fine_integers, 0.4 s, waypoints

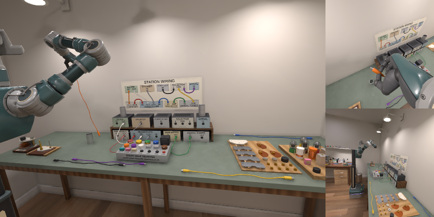R 466 -30 600, 35 53 -77, 72 -68 -13, 0, tips 20 35 106, 19 56 107, 6 46 62, -10 43 56, -22 42 50. Base. Camera -460 -825 529, 95 21 -21, 20 -98 -6
46556,-3011,59973,-24510,-9951,-7824,45,1964,3515,10557,1873,5554,10740,639,4566,6190,-983,4290,5562,-2207,4164,5035,0,0,0

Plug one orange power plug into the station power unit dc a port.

46546,-3022,59992,-24512,-9962,-7835,0,2046,4609,10044,2066,4628,10131,640,4563,6198,-995,4289,5547,-2172,4157,5035,129,7269,-5
